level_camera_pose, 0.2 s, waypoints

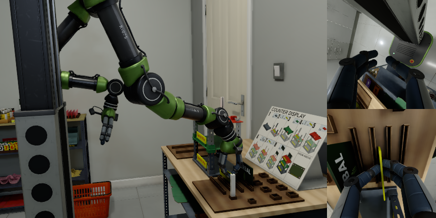R 251 420 1073, -5 100 -2, -97 -5 -22, 0, tips 0 -9 145, 12 8 146, -12 8 147. L -256 278 1131, -8 74 -67, -39 59 71, 17, tips 0 18 145, 12 -16 146, -12 -16 146. Base. Camera 474, 0 14 99, 100 3 0
R563605518495600498403495478000t500500500i500500500m500500500 L436569533492574433461559571017t500500500i500500500m500500500 B500500500

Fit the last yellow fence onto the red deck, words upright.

R563594516494600498402494481000t500508496i500493497m500492497 Lt500501500i500499500
